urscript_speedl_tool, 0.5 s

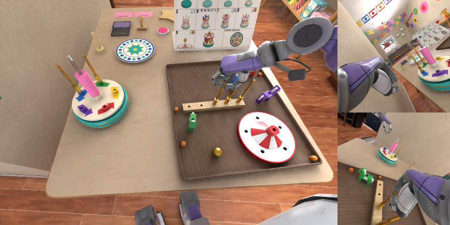R 179 355 312, -9 100 3, -95 -10 29, 0, tips 18 35 106, 19 53 108, 7 44 71, -10 40 63. L -472 297 207, 10 87 49, -17 50 -85, 10, tips 15 -34 125, 21 -60 126, 4 -59 125, -12 -60 122. Base. Head -18 59. Camera 1206, 0 86 51, 100 0 0

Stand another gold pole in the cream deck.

speedl(in_tool([0.000, 0.003, -0.029, 0.00, 0.00, 0.00]), a=5) # right
rq_move(255) # right
set_thumb([0.000, 0.000, 0.000]) # right
set_index([0.000, 0.000, 0.000]) # right
set_middle([0.000, 0.000, -0.010]) # right
set_ring([0.000, 0.000, -0.010]) # right
speedl(in_tool([0.000, 0.000, 0.000, 0.00, 0.00, 0.00]), a=5) # left
rq_move(227) # left
set_thumb([0.000, 0.000, 0.000]) # left
set_index([0.000, 0.000, 0.000]) # left
set_middle([0.000, 0.000, 0.000]) # left
set_ring([0.000, 0.000, 0.000]) # left
set_base([0.000, 0.000, 0.000])
set_head([0.00, 0.00])
